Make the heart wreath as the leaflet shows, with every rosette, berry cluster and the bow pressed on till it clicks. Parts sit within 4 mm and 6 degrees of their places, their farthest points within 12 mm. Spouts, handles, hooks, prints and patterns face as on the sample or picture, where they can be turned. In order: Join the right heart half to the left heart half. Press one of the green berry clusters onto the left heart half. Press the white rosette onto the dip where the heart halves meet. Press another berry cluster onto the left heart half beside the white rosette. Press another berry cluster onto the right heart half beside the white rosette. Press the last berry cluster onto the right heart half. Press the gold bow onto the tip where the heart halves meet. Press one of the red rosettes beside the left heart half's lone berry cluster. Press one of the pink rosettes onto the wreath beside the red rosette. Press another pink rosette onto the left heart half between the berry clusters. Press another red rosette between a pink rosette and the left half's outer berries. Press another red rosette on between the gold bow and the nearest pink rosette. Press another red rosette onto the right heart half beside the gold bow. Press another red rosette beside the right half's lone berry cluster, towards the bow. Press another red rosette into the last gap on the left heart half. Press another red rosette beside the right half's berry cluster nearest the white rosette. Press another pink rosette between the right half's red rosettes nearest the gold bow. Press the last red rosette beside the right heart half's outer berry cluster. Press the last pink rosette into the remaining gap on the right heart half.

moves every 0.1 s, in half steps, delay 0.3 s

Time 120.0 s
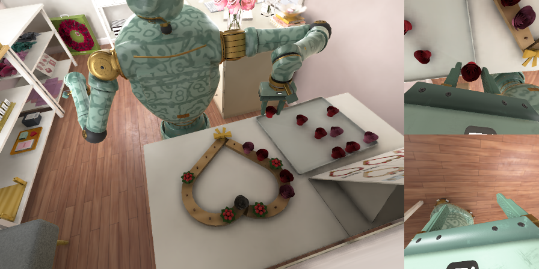C550 R336678452490598516450481584110e372655385 L555631378500600500400500502046e604584431

L414500445498478500500
L426504452498480500500
L441510461498484500500
L466516478
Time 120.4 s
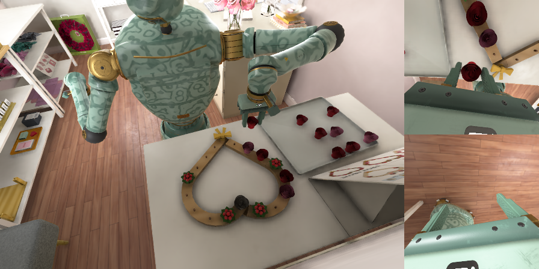C550 R336678452490598516450481584110e372655385 L535632365500600501401501485046e596575404

L487520491
L498514499
hold
hold
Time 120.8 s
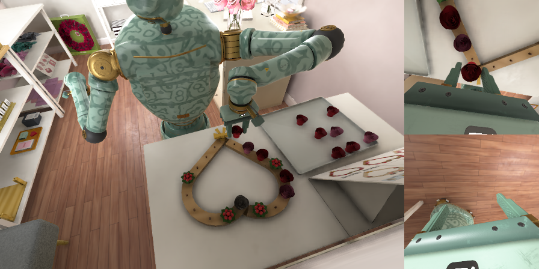C550 R336678452490598516450481584110e372655385 L523634357501600501404501474046e587572389

hold
hold
L500518506498498500500
L499536511
L500538508
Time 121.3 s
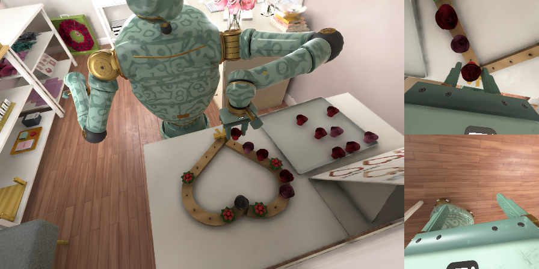C550 R336678452490598516450481584110e372655385 L522635357500600500404500474046e587573388

L500534502
L500526500
L500520502
L500522502
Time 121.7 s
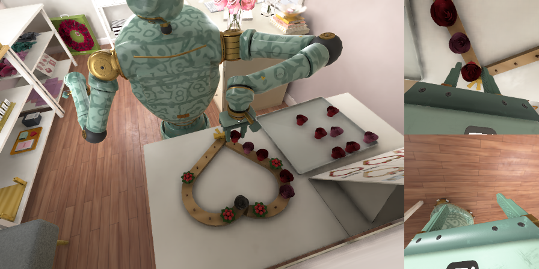C550 R336678452490598516450481584110e372655385 L522641358500600499404500473046e588577388

L500524500
L498516500
hold
hold
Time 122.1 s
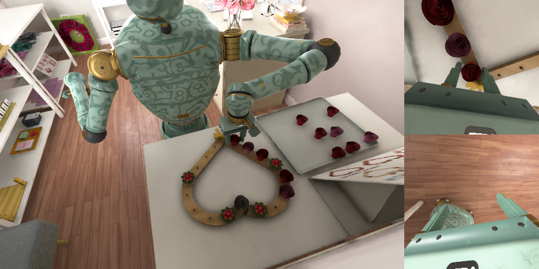C550 R336678452490598516450481584110e372655385 L522646358500600499404500473046e588580387

hold
L499504502502502501513
L499500502502500501518
L500498500500500500500
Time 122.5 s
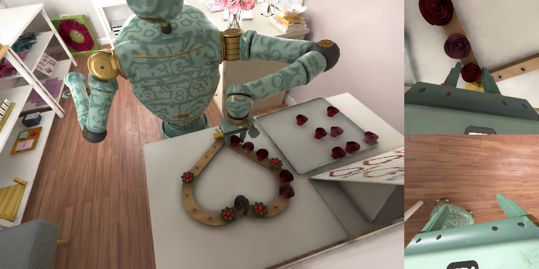C550 R336678452490598516450481584110e372655385 L522648358500600499404500473046e588581387

L500494500
L500486500
L500472500
L505450503500504500500
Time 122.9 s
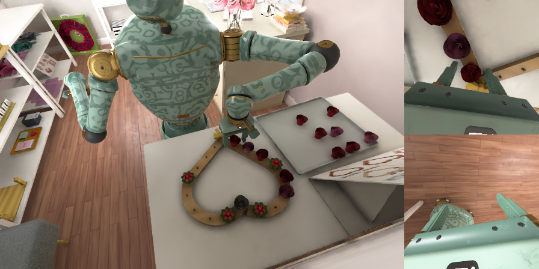C550 R336678452490598516450481585110e372655385 L522648358500600500404500473064e588581387

L514436507500510500500
L544446518500516500500
L573466529500522500500
L591486535500524500500
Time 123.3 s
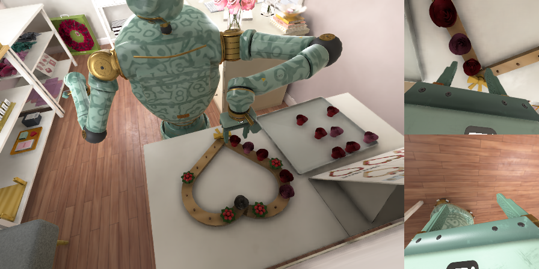C550 R336678452490598516450481585110e372655385 L523640358500600500403500475064e588577388

L595498536502524500500
L596500538502526500500
L596500538502526500500
L598502538500524500500
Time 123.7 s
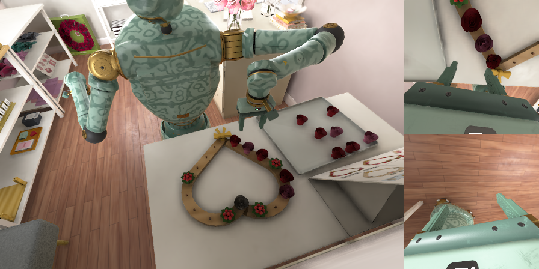C550 R336678452490598516450481584110e372655385 L540634364500600499400500491064e597577405

L598502538500524500500
L598502538501524498500
L595502536501524498500
L595504536500524498500
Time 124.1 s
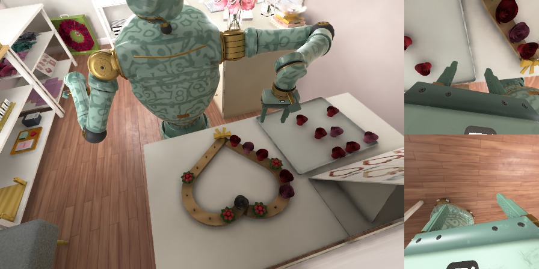C550 R336678452490598516450481585110e372655385 L561634372499600499401499511064e603584428

L594508537500524498500
L580518532502522500500
L563526523502518500500e490518533
L543524516501510498500e493514522
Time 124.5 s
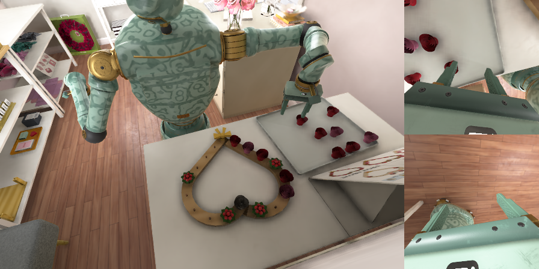C550 R336678452490598516450481585110e372655385 L582634380499600499404500529064e603590447

L525516510500504498500e495510514
Re504496499 L512506505500502498500
hold
hold
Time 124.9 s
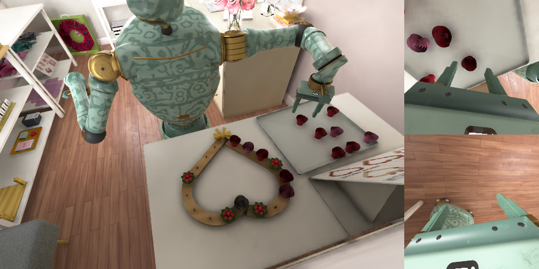C550 R336678452490598516450481584110e371655385 L594639384499600500408499539064e600594456

hold
hold
hold
Re500500502 L500520498e500510500
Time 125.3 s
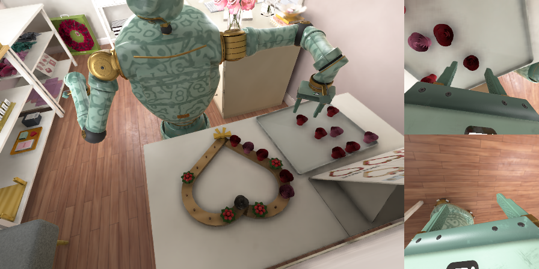C550 R336678452490598516450481584110e371655385 L595639385500600500408500540064e600593457

L499542496
L500544498
L499538502500502500500
L499526502
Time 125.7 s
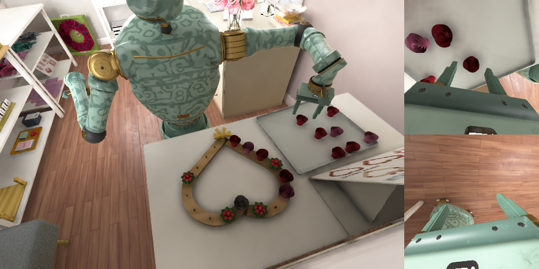C550 R336678452490598516450481585110e371655385 L595643384500600500408500540064e600594456

L500514500500500500471
hold
hold
hold
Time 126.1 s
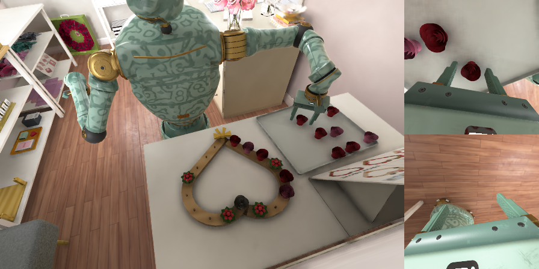C550 R336678452490598516450481584110e371655385 L595650384500600500409500541063e600595457

L500488500
L500472500
L498448500
L494428500
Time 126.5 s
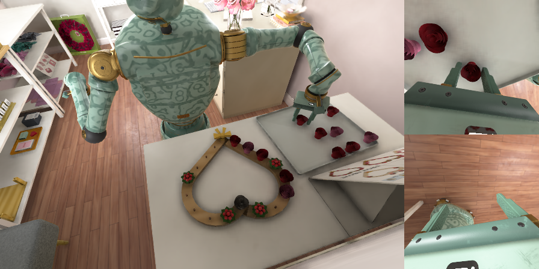C550 R336678452490598516450481585110e371655385 L595650384500600500409500540045e600595456

L468426489
L441438480
L419464473
L406488470
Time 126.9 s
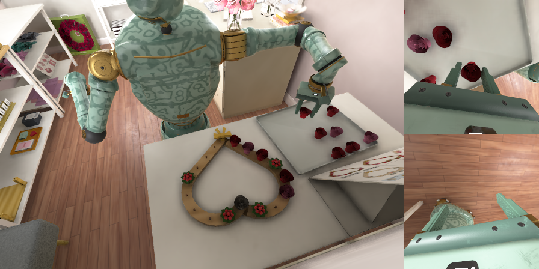C550 R336678452490598516450481585110e371655385 L593638384500600500408500540045e600594456

L402498469
L399500467
L399500467e503472413
L401500467498502500500e495466404
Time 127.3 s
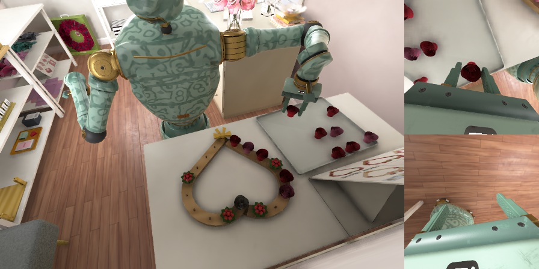C550 R336678452490598516450481584110e371655385 L578631379501600500409500540045e603589445

L401498467e488468400
L399500467e478466396
L399498467e467466393
L401498467
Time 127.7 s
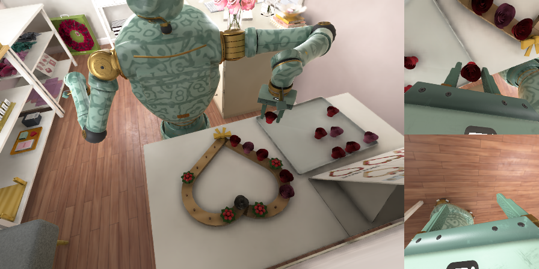C550 R336678452490598516450481584110e372655385 L553631371501600500409501541045e603583426

L401500467
L401500467
L401498465
L403500466
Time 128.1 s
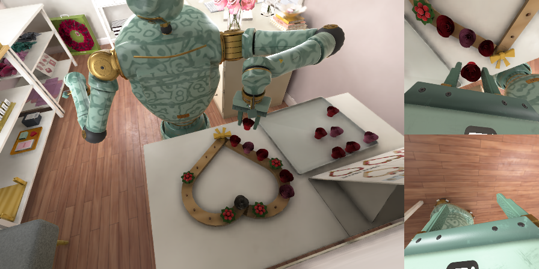C550 R336678452490598516450481584110e372655385 L531631364501600500409501541045e596576402

L415504472
L433508478
L462514487
L486518495
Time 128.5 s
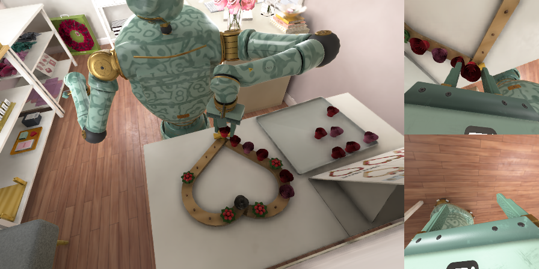C550 R336678452490598516450481584110e372655385 L512631358501600500409500541045e580571381

L498512499500502500500
hold
hold
hold
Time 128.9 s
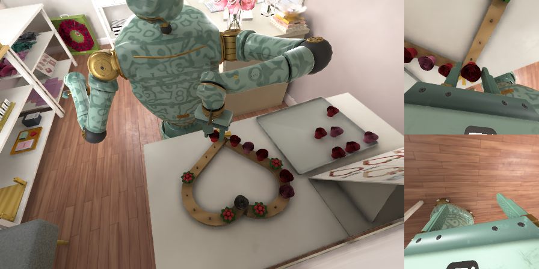C550 R336678452490598516450481584110e372655385 L503635355500600500409500541045e572572374

hold
L501518504
L501538506
L503542503498500500500
L502536501
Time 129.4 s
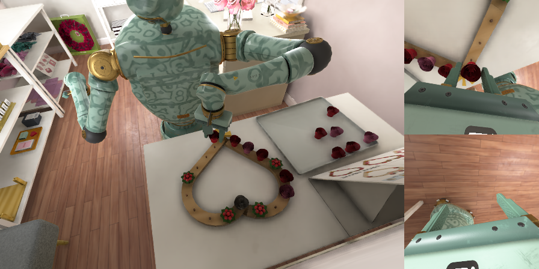C550 R336678452490598516450481584110e372655385 L502635355500600500409500542045e572572373

L500526502
L499520502
L500518502
L500518502
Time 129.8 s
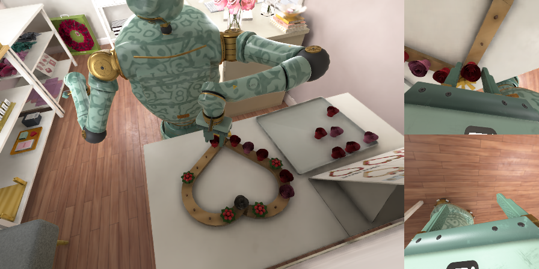C550 R336678452490598516450481584110e372655385 L503643355500600500409500542045e573578372

L500516500
L500514500
hold
L500514502
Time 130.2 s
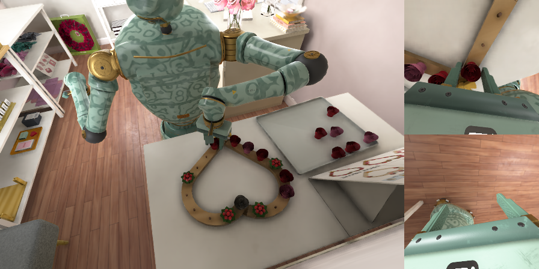C550 R336678452490598516450481585110e372655385 L503647355500600499409500542046e573581372

L500512502
hold
L500508502502498500514
L500504502
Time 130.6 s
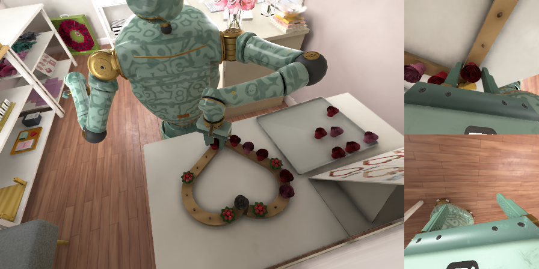C550 R336678452490598516450481584110e372655385 L503648355500600499409500542046e573581372

L498494500500500500503
hold
L500494500
L500486500
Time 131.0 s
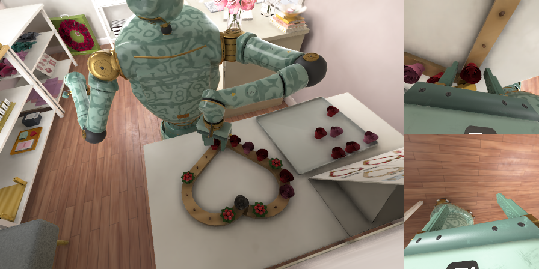C550 R336678452490598516450481584110e372655385 L503649355500600500409500541059e572582371

L502472500e505490505
L506448500
L517434504500502500500
L551446506500506500500
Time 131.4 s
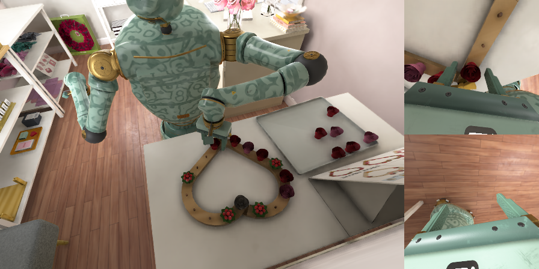C550 R336678452490598516450481585110e372655385 L503647355500600500409500542063e572580372

L583470510500508502500
L602488512500508502500
L604498513502508500500
L604500511501506498500
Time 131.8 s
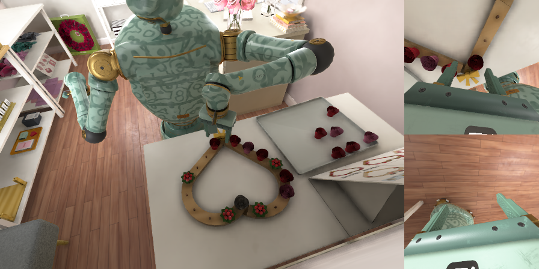C550 R336678452490598516450481585110e372655385 L508635356500600499410500544063e578574377

L604502511500506498500
L606502513500508500500
L606502513501508498500
L606502513501506498500
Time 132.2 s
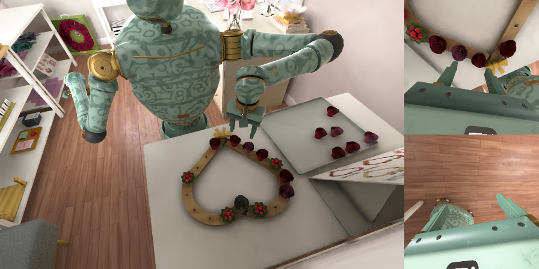C550 R336678452490598516450481585110e372655385 L531634358499600500413500549063e593578396

L606500511500506498500
L606500513500508498500
L608502512500508498500
L608502510500508500500
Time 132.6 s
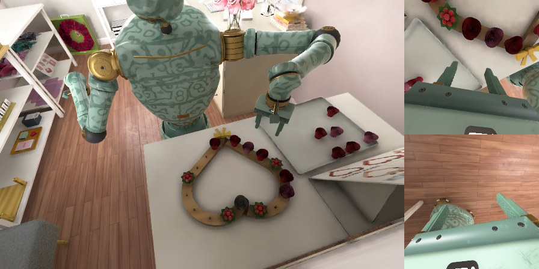C550 R336678452490598516450481585110e371655385 L554634360499600500415499553063e601583416

L606502511502506500500
L606504511501506498500
L604508511500508498500
L589518511500506498500
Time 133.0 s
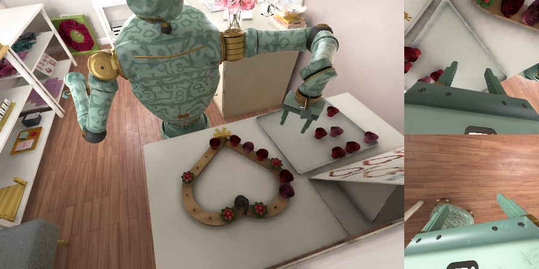C550 R336678452490598516450481585110e371655385 L577634363499600499419499558063e604587431

L572526509500504498500
L548524504
L528516503500502498500
L513508501
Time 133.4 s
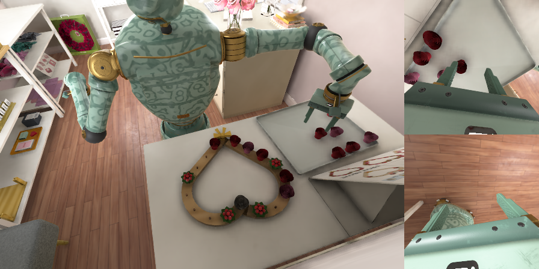C550 R336678452490598516450481585110e372655385 L599636365499600500422499562063e604588437

L504502501
hold
hold
hold
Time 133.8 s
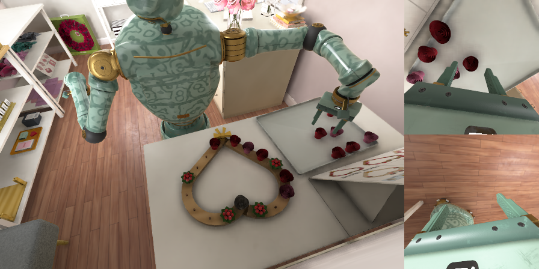C550 R336678452490598516450481584110e372655385 L606640365499600499423500564063e604589438

L500520500
L500540500501500498500
L500544500
L500538500
L499526502
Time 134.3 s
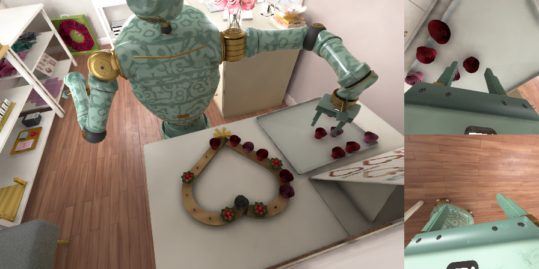C550 R336678452490598516450481585110e372655385 L606641365500600499423500563063e604589438

L498514500498500500471
L500504500
L500498500500500500500
hold
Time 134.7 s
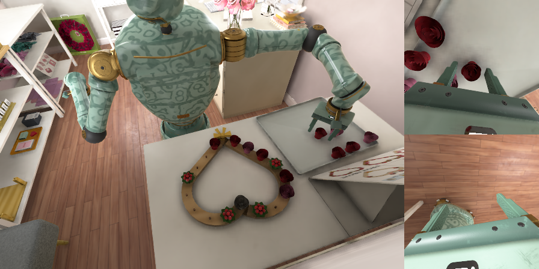C550 R336678452490598516450481584110e372655385 L606650365500600500423500564063e604590438

L500498500
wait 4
L500486502
L500470500
L498446500
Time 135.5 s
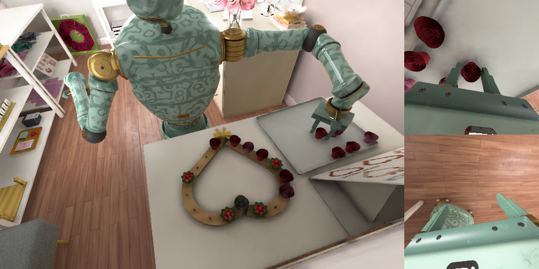C550 R336678452490598516450481585110e372655385 L606650365500600500423500564045e604590438

L491426498
L465428490
L434444481
L411468475
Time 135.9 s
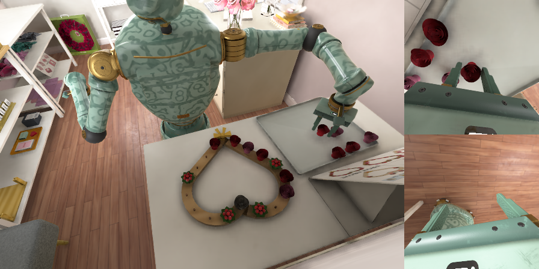C550 R336678452490598516450481584110e372655385 L606646365500600500423500564045e604590438

L400488471e501484454
L396498472
L394500473
L394502473500498502500
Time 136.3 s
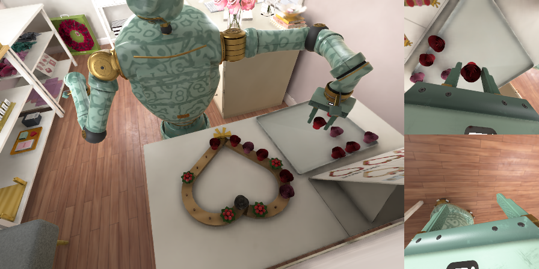C550 R336678452490598516450481584110e372655385 L596632362501600499423501563045e604588433

L396500472
L396500472
L396500470
L396500470
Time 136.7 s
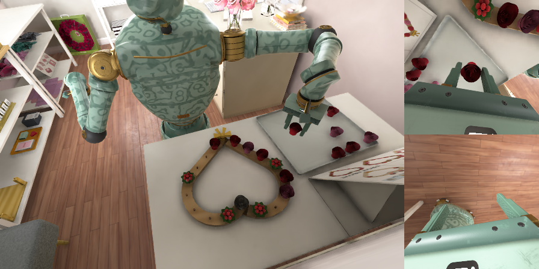C550 R336678452490598516450481584110e372655385 L570631356501600500422501563045e602584420

L396500472
L396500472e453478417
L396500470
L396500470498500500500
